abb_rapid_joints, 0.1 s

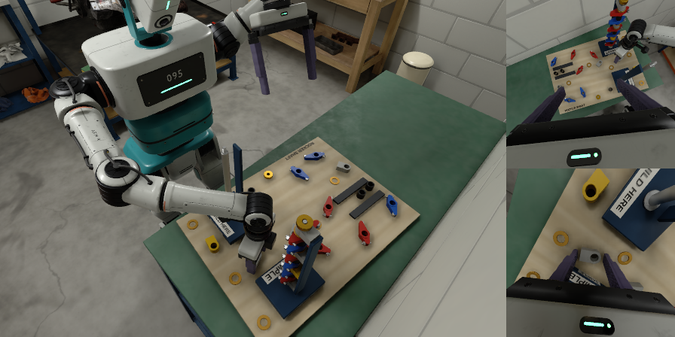R joints 85 9 -99 55 -88 79 -158, 575 -69 24, 0 0 -100, -42 91 0, 63. L joints 152 49 -105 113 -62 87 50, 405 182 412, 44 -10 -89, -22 -98 0, 128. Torso joints 381. Base. Camera 832 -311 835, -49 43 -76, 66 76 1
T_ROB_R: MoveAbsJ [85.4,8.7,-99.2,55.0,-88.1,79.5,-158.5], vmax, fine, tool0;
T_ROB_R: g_MoveTo 62.6;
T_ROB_L: MoveAbsJ [151.6,49.1,-105.2,113.4,-62.1,87.2,50.5], vmax, fine, tool0;
T_ROB_L: g_MoveTo 128.0;
Set_torso [381.5];
Set_base [0.0,0.0,0.0];

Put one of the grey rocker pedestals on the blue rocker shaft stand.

T_ROB_R: MoveAbsJ [84.7,8.4,-99.4,54.3,-88.3,78.9,-158.8], vmax, fine, tool0;
T_ROB_L: MoveAbsJ [151.4,49.0,-105.3,113.2,-62.1,87.2,50.3], vmax, fine, tool0;
Set_base [-0.2,0.0,0.0];
